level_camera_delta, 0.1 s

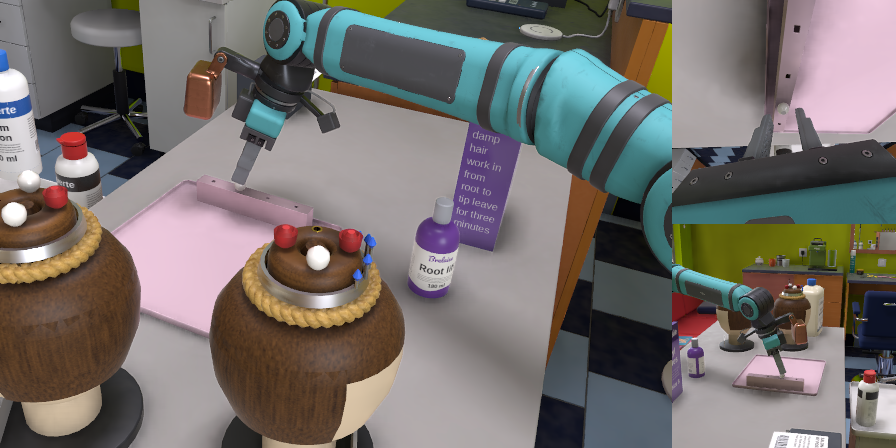R -98 473 869, -34 94 2, -5 0 -100, 32. Camera 549, 5 54 84, 100 -8 0

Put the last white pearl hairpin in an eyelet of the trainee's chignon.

R500517500
